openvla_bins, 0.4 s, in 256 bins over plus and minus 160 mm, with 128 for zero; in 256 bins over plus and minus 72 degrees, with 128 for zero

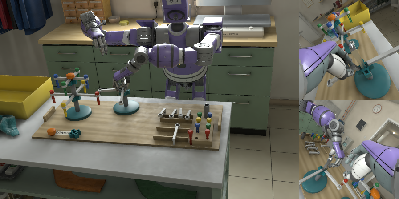R -238 -243 1796, 22 97 14, 32 6 -94, 22, tips 15 29 124, 24 66 126, 6 65 126, -10 40 66. L -135 -53 1759, 4 81 58, 100 -3 -3, 6, tips 14 -37 124, 23 -57 126, 6 -58 125, -10 -42 56. Base. Camera 934, -9 -87 -48

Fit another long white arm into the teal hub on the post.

128 128 128 128 128 128 58 128 128 128 128 128 128 128 128 128 128 128 128 128 127 130 115 129 129 0 128 128 128 128 128 128 128 128 128 128 128 128 128 128 128
